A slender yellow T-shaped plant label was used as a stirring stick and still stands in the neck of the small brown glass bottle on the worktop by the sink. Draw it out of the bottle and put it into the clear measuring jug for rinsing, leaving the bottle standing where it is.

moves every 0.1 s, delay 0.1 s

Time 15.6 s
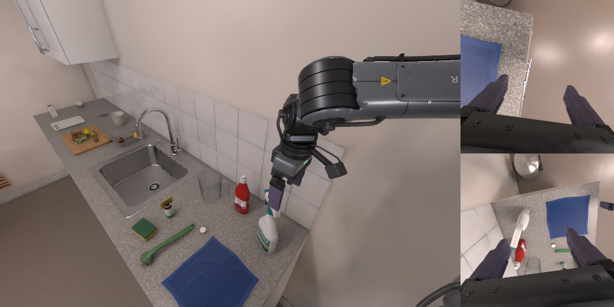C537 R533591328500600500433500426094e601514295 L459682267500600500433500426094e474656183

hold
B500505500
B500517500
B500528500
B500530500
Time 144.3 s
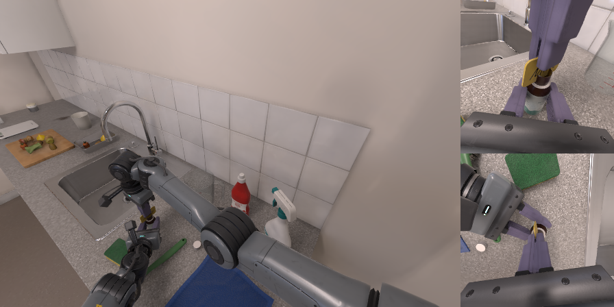C537 R428648359500600500417500556001e501599309 L428664363485534593599500516034e434601233

hold
hold
hold
hold
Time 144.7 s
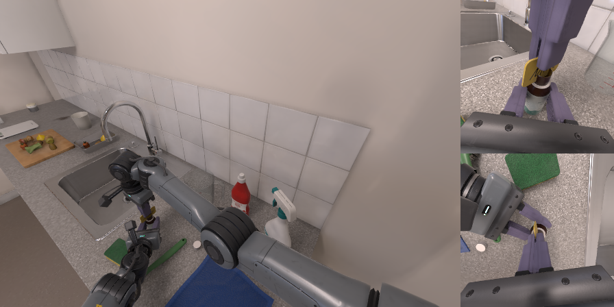C537 R428648359500600500417500556001e501599309 L428664363485534593599500516034e434601233

hold
hold
hold
hold
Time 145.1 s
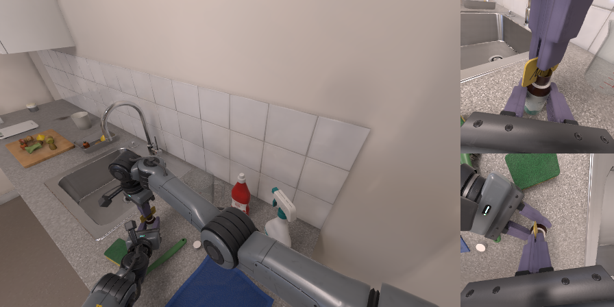C537 R428648359500600500417500556001e501599309 L428664363485534593599500516034e434601233

hold
hold
hold
hold
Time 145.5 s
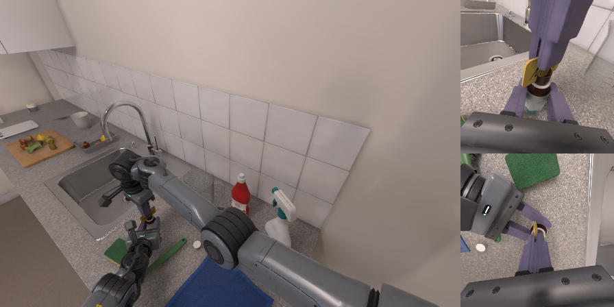C537 R428648359500600500417500556001e501599309 L428664363485534593599500516034e434601233

hold
hold
hold
hold
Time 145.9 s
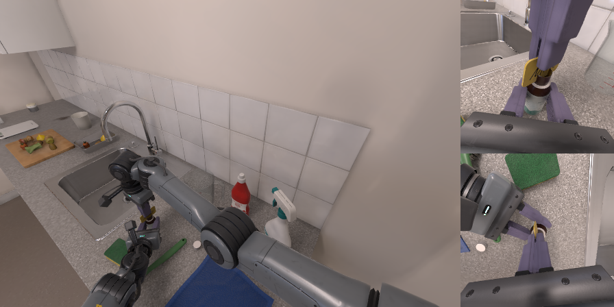C537 R428648359500600500417500556001e501599309 L428664363485534593599500516034e434601233

hold
hold
hold
R499486500
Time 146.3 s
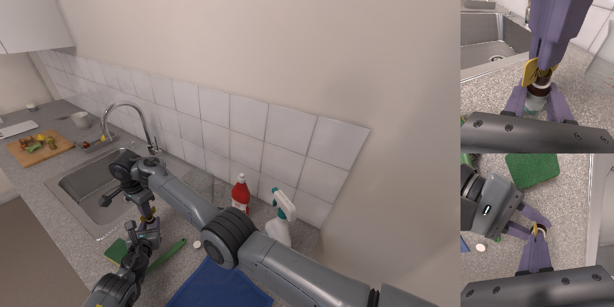C537 R428648359500600500417500556001e501599309 L428664363485534593599500516034e434601233

hold
hold
hold
L500515497
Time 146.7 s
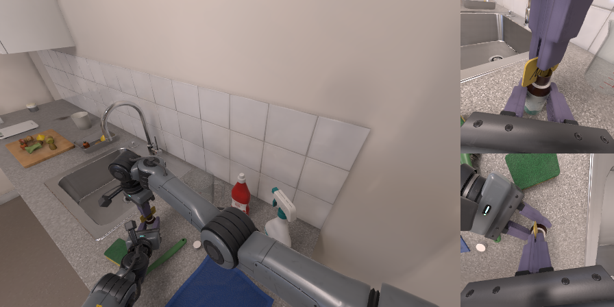C537 R428648359500600500417500556001e501599309 L428664363485534593599500516034e434601233

hold
hold
hold
hold
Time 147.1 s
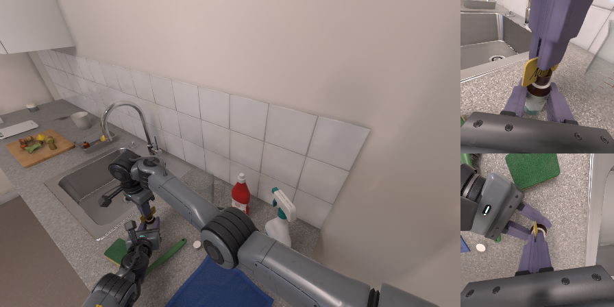C537 R428648358500600500417500556001e501599309 L428664363485534593599500516034e434601233

R499486501
hold
hold
hold
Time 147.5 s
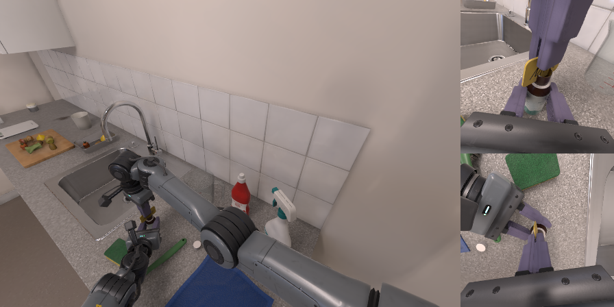C537 R428648359500600500417500556001e501599309 L428664363485535593599500516034e434601233

hold
hold
hold
hold
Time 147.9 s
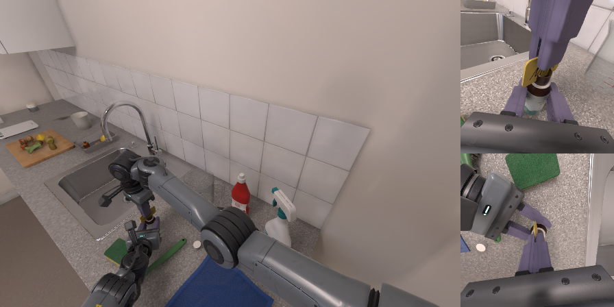C537 R428648359500600500417500556001e501599309 L428664363485535593599500516034e434601233

hold
hold
hold
hold
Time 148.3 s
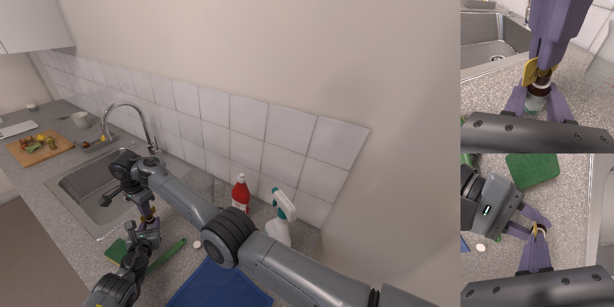C537 R428648359500600500417500556001e501599309 L428664363485535593599500516034e434601233

hold
hold
hold
hold
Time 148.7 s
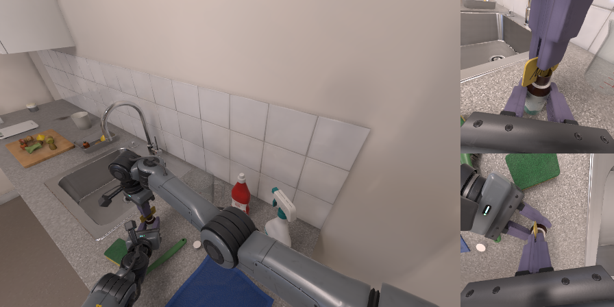C537 R428648359500600500417500556001e501599309 L428664363485535593599500516034e434601233

hold
hold
hold
hold
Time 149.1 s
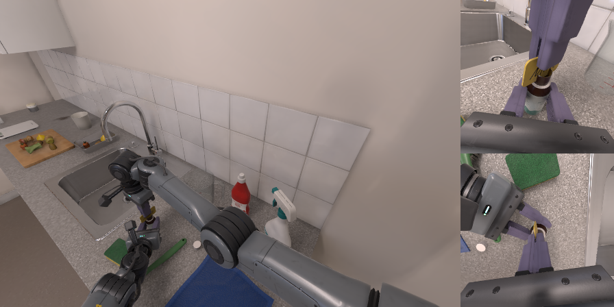C537 R428648359500600500417500556001e501599309 L428664363485535593599500516034e434601233

hold
hold
hold
hold
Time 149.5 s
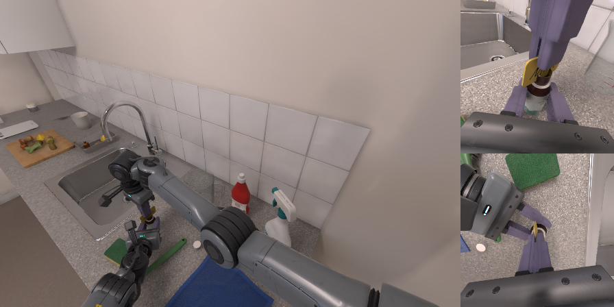C537 R428648359500600500417500556001e501599309 L428664363485535593599500516034e434600233

hold
hold
hold
hold
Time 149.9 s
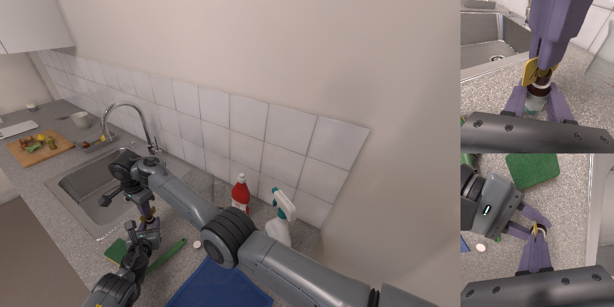C537 R428648359500600500417500556001e501599309 L428664363485535593599500516034e434600233

hold
hold
hold
hold
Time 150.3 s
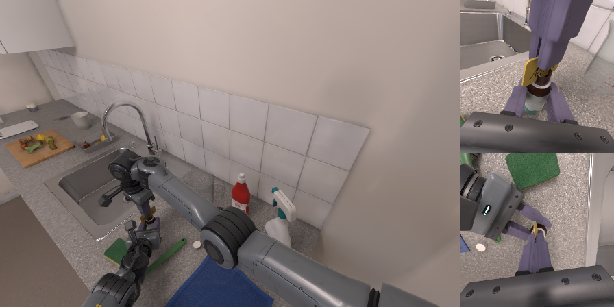C537 R428648359500600500417500556001e501599309 L428664363485535593599500516034e434600233

hold
hold
hold
hold
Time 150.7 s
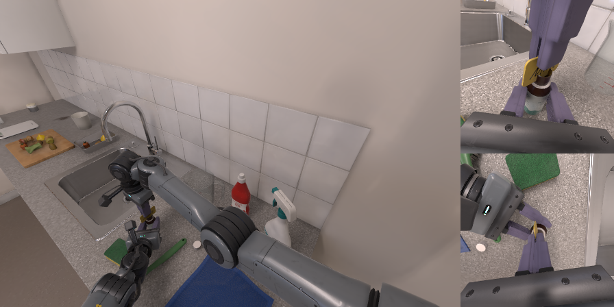C537 R428648359500600500417500556001e501599309 L428664363485535593599500516034e434600233

hold
hold
hold
hold
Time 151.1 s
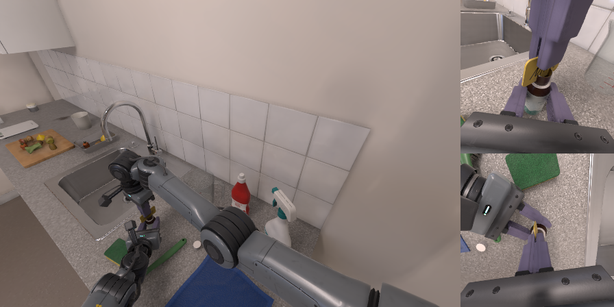C537 R428648359500600500417500556001e501599309 L428664363485535593599500516034e434600233

hold
hold
hold
hold
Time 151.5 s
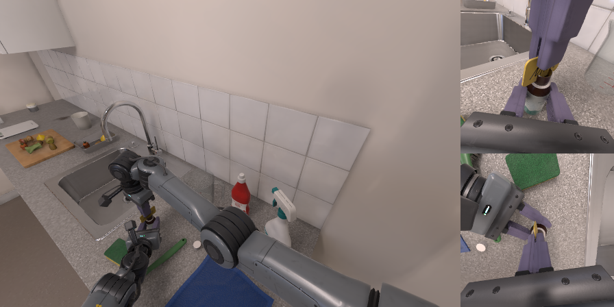C537 R428648359500600500417500556001e501599309 L428664363485535593599500516034e434600233

hold
hold
hold
hold
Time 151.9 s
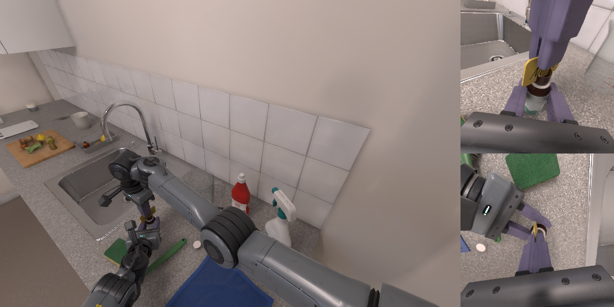C537 R428648359500600500417500556001e501599309 L428664363485535593599500516034e434600233

hold
hold
hold
hold
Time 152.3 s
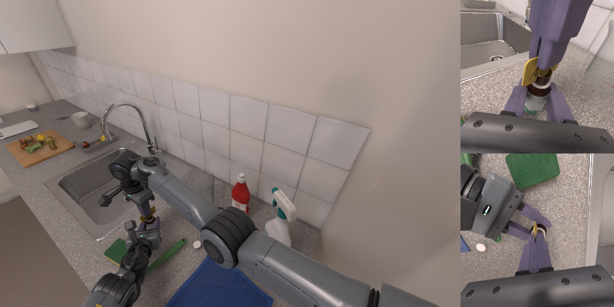C537 R428648359500600500417500556001e501599309 L428664363485535593599500516034e434600233

hold
hold
hold
hold
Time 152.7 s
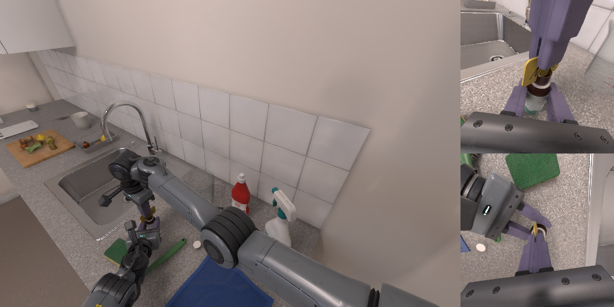C537 R428648359500600500417500556001e501599309 L428664363485535593599500516034e434600233

hold
hold
hold
hold
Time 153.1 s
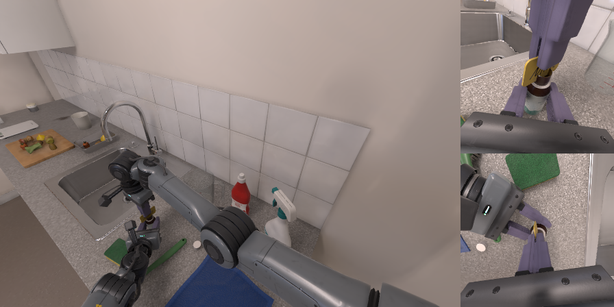C537 R428648359500600500417500556001e501599309 L428664363485535593599500516034e434600233

hold
hold
hold
hold
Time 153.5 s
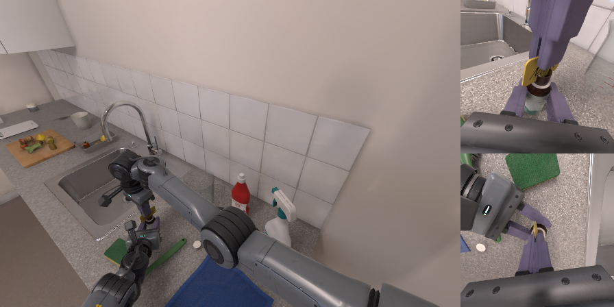C537 R428648359500600500417500556001e501599309 L428664363485535593599500516034e434600233

hold
hold
hold
hold
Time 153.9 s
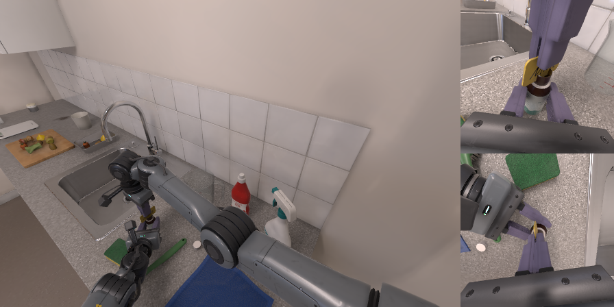C537 R428648359500600500417500556001e501599309 L428664363485535593599500516034e434600233

hold
hold
hold
hold
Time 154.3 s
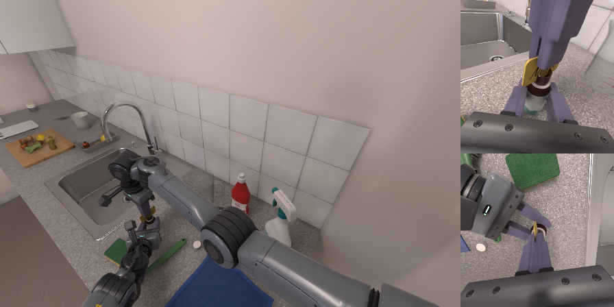C537 R428648359500600500417500556001e501599309 L428664363485535593599500516034e434600233

R499486501
hold
hold
hold
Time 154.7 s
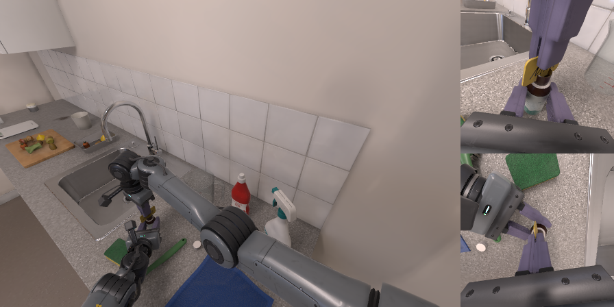C537 R428648359500600500417500556001e501599309 L428664363485535593599500516034e434600233

hold
hold
hold
hold
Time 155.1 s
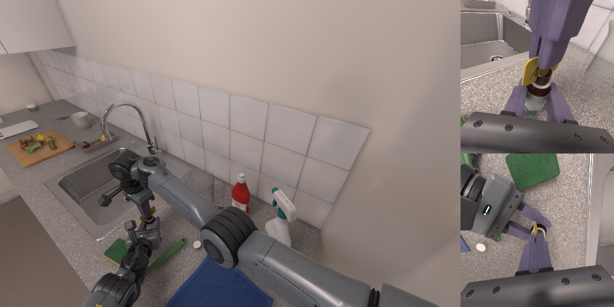C537 R428648359500600500417500556001e501599309 L428664363485535593599500516034e434600233

hold
hold
hold
hold
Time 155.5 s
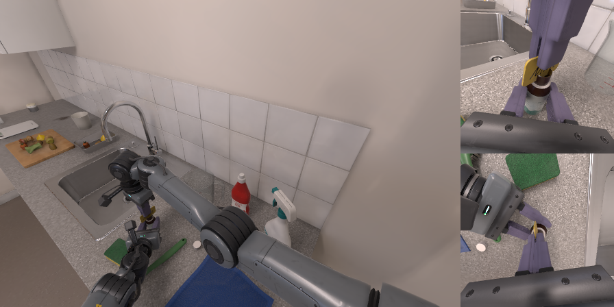C537 R428648359500600500417500556001e501599309 L428664363485535593599500516034e434600233

hold
hold
hold
hold
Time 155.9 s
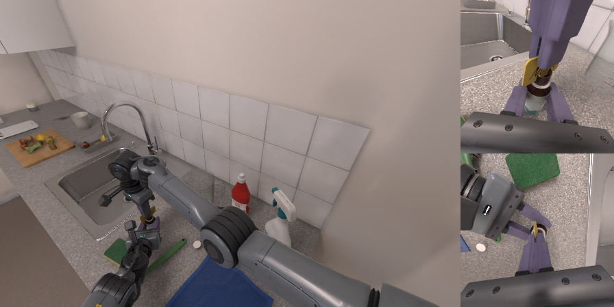C537 R428648359500600500417500556001e501599309 L428664363485535593599500516034e434600233

hold
hold
hold
hold
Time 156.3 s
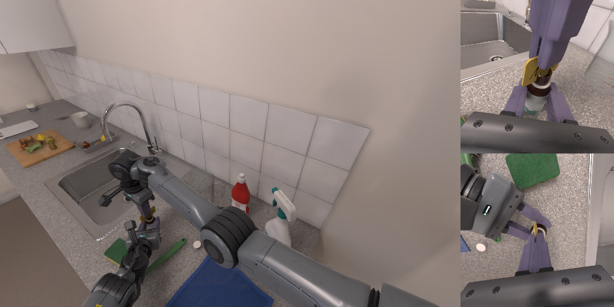C537 R428648359500600500417500556001e501599309 L428664363485535593599500516034e434600233

hold
hold
hold
hold
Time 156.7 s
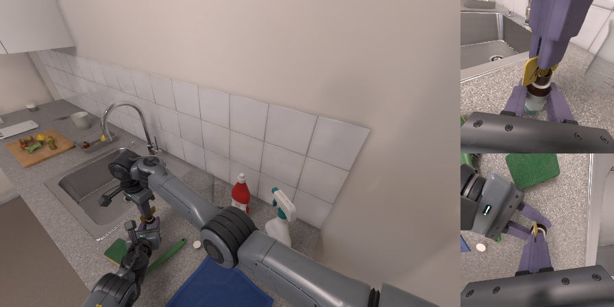C537 R428648359500600500417500556001e501599309 L428664363485535593599500516034e434600233

hold
hold
hold
hold
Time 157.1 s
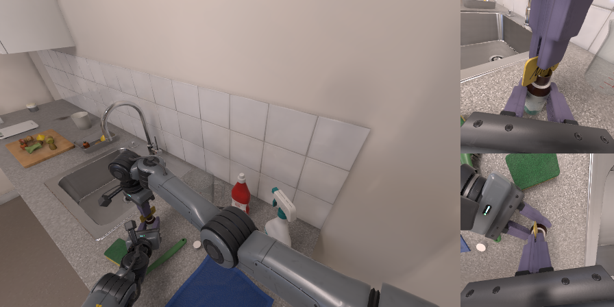C537 R428648359500600500417500556001e501599309 L428664363485535593599500516034e434600233

R500486500
hold
R499486501
hold
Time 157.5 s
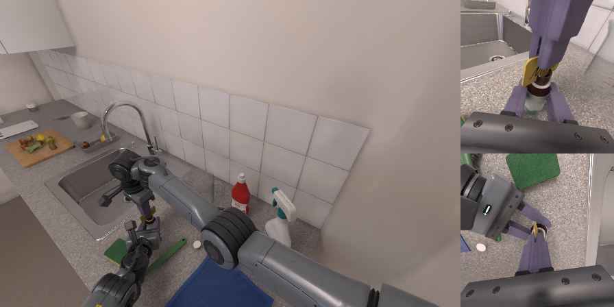C537 R428648358500600500417500556001e501599309 L428664363485534593599500516034e434601233

hold
hold
hold
hold
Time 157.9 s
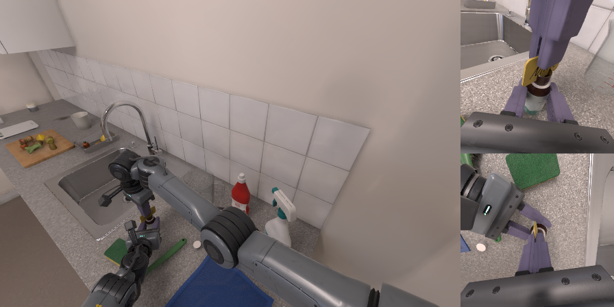C537 R428648359500600500417500556001e501599309 L428664363485535593599500516034e434600233

hold
hold
hold
hold
